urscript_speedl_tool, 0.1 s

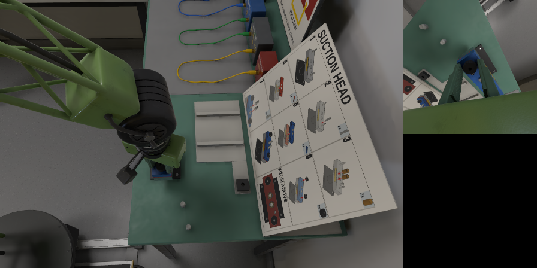R -81 582 231, 0 100 0, -95 0 31, 32. Base. Camera 674, 2 88 48, 100 -2 0

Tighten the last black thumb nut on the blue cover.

speedl(in_tool([0.000, 0.000, 0.000, 0.00, 0.00, -1.52]), a=5)
rq_move(176)
set_base([0.000, 0.000, 0.00])
